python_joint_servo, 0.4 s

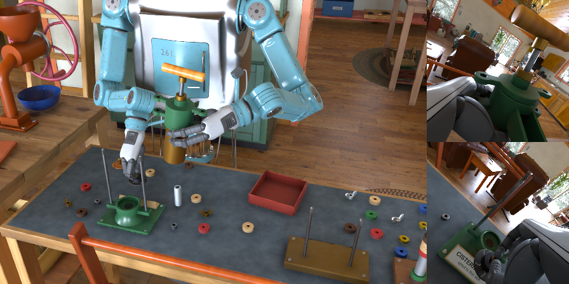R joints 29 4 -49 100 -7 -88 49, 468 -15 101, 1 0 -100, 100 0 1, 0, tips 17 35 107, 19 55 109, 6 44 64. L joints 32 36 -13 101 81 -50 46, 554 163 332, 5 -95 -30, -100 -6 4, 46, tips 14 -17 124, 23 -77 125, 5 -79 125. Torso joints 347. Base. Camera 1319 493 788, -82 -26 -51, -30 95 0
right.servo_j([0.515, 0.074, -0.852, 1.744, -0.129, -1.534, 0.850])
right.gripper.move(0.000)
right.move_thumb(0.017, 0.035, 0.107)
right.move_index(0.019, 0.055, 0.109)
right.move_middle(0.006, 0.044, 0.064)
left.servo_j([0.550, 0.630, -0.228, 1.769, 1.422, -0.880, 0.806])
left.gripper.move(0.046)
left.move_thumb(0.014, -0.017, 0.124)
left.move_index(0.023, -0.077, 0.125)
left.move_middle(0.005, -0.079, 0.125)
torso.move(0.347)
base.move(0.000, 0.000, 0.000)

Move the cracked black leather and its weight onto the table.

right.servo_j([0.295, 0.209, -0.863, 1.972, -0.259, -1.586, 0.981])
right.move_thumb(0.018, 0.041, 0.103)
right.move_index(0.020, 0.048, 0.105)
left.servo_j([0.552, 0.635, -0.228, 1.775, 1.420, -0.881, 0.813])
left.gripper.move(0.031)
left.move_thumb(0.023, -0.057, 0.110)
left.move_index(0.021, -0.055, 0.120)
left.move_middle(0.005, -0.058, 0.119)
